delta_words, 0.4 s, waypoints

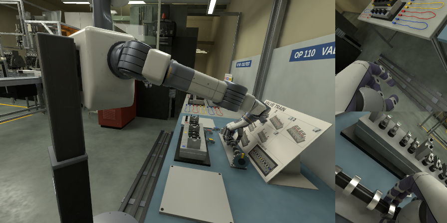R 369 363 736, 1 100 0, -99 1 17, 24, tips 15 27 126, 24 66 127, 6 64 126, -10 40 66, -22 39 60. L -164 167 1294, 0 100 0, -52 0 -85, 0, tips 16 -48 121, 21 -80 125, 6 -43 74, -10 -40 66, -22 -39 59. Base. Camera 1270, 2 28 96, 100 -7 0

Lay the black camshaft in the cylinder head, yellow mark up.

R up 2 away 1 close 22t505538482i497478491m499482492r500500496l502500496 L right 0t500500500i500500500m500500500r500500500l500500500 B500500500
